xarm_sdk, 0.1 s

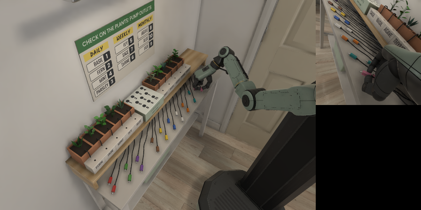R -33 -599 30, 5 6 -100, 89 -45 2, 0, tips 22 41 128, 25 67 130, 8 52 80, -13 49 71. Base. Camera 733 48 884, -39 -57 -72, -83 56 0
arm.set_servo_cartesian([-32.6, -599.5, 29.7, 179.0, -4.1, 63.0])
arm.set_gripper_position(0)
arm.move_thumb(22.1, 40.8, 127.8)
arm.move_index(24.6, 66.6, 130.4)
arm.move_middle(8.0, 52.3, 80.1)
arm.move_ring(-13.4, 49.2, 71.4)
base.move(0.0, 0.0, 0.0)

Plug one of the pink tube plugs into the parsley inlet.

arm.set_servo_cartesian([-30.4, -602.8, 55.2, 177.4, 5.0, 64.3])
arm.move_thumb(24.1, 53.8, 121.8)
arm.move_index(27.6, 53.1, 123.4)
arm.move_middle(8.0, 53.3, 77.7)
arm.move_ring(-13.4, 49.7, 69.5)
